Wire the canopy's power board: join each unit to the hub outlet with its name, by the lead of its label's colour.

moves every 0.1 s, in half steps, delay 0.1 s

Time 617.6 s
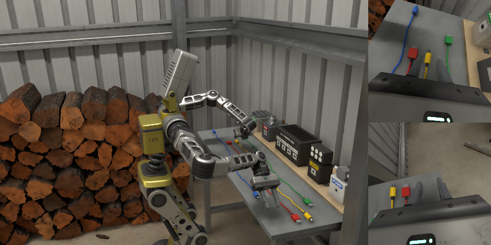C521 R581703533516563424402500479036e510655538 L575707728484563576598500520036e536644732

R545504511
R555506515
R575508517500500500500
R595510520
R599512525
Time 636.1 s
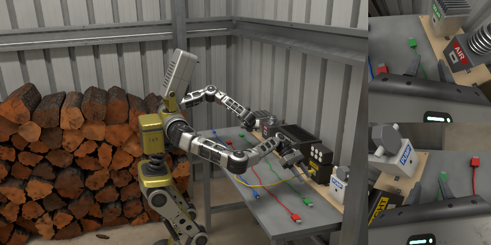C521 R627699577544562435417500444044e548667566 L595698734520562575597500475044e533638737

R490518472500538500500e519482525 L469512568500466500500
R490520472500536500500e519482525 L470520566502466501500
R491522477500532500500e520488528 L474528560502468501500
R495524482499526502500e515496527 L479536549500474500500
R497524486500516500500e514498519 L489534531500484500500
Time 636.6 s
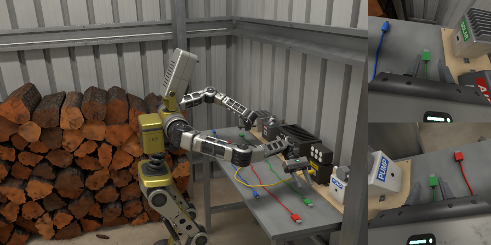C521 R625705570518562424403500477044e554662574 L587704753494562578600500508044e532643744

R498520492500508500500e504500508 L496526514
R499510497 L501512503500498500500
R500502500
L500500500
hold
hold
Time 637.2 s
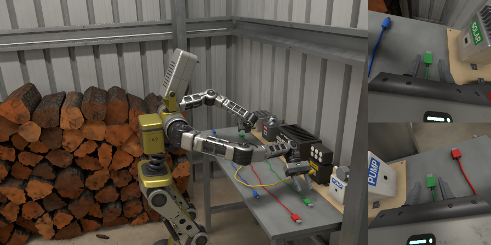C521 R625707568515562423402500480044e554662575 L586707755491562578599500511044e532646744

hold
R502500501
hold
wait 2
R504512491 L499512509500494500500
R505528482 L498526518500488500500
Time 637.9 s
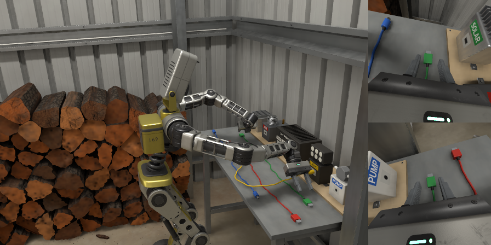C521 R625708568516562423402500480044e555662575 L586707755491562578599500512044e532646745

R504540479 L497538522500488500500
R504542479 L496542524500490500500
R503534485 L497536519
R503524492 L501526510
R501512498 L501514503
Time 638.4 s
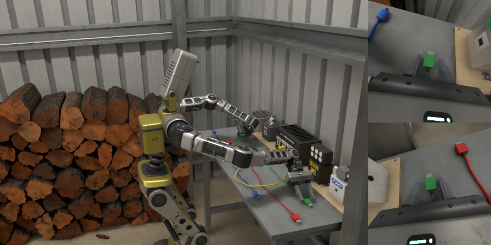C521 R626717563515562423402500480044e554666576 L585717761484562577598500520044e533653744

hold
hold
R500500500500500500460 L499500502500500500460
R500500500500500500460 L499500502500500500460
R500500500500500500460 L500498500500500500460
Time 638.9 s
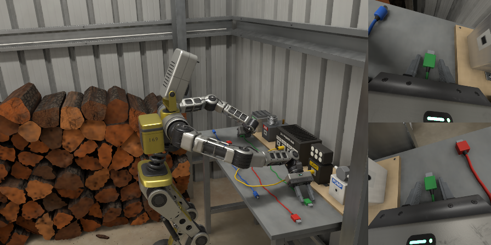C521 R626718563516562423402500480028e554667576 L585718761484562577598500520044e533654743

R500500500500500500490
R500500500500500500490 L500500500500500500473
R500500500500500500490
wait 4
R498486506 L502484501
R498468518500496500500 L501470503500504500500
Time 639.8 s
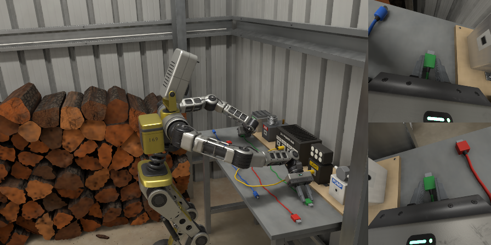C521 R626718563516562423402500480027e554667576 L585718761484562577598500520027e533654744

R497452529500484500500 L501466506500514500500
R497444537500474500500 L504470505500526500500
R497446544500468500500 L504472505500532500500
R496452553500466500500 L506472506500534500500
R495462557500464500500 L504474508500534500500
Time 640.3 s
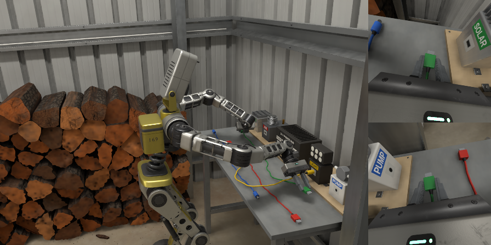C521 R625705573531562428408500460027e551660569 L586709762500562578600500500027e528644752

R495472562500464500500 L504476508500534500500
R495482564500466500500 L504478508500534500500
R494490563500466500500 L503478509499534502500
R494496563502464501500 L503480509499534502500e462490546
R493500565502464501500 L502482511500536500500e459492547
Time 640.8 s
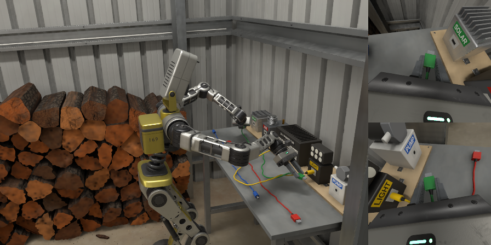C521 R624699589552562441425500434027e550659566 L587703765523562575595500470027e522637761

R493500565500464500500 L503484514498536499500
R493500565500464500500 L503486514498534499500
R492500562500464500500 L500490514500534500500e451502544
R491500564500464500500 L498494518500536500500e443514549
R490498565502466501500e502492501 L499496519500536500500
